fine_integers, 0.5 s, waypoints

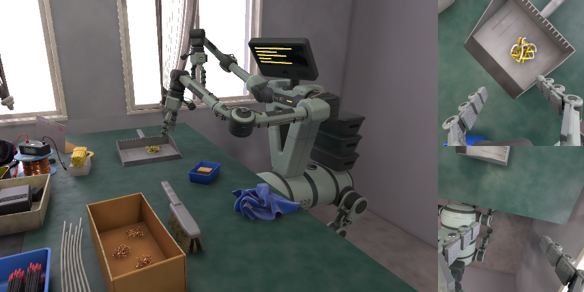R 370 -369 1021, 0 1 -100, 0 -100 -1, 116. L 601 -133 870, 21 -15 -97, -52 -85 2, 98. Camera 928 1109 1244, -39 -86 -32, -91 41 0
37022,-36948,102072,-31356,-35,-2,11600,60120,-13298,87013,29179,-8222,3763,9816

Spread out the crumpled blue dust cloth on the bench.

37014,-36948,102049,-31371,-34,-4,11600,54484,4487,88368,30365,-4651,1731,9815
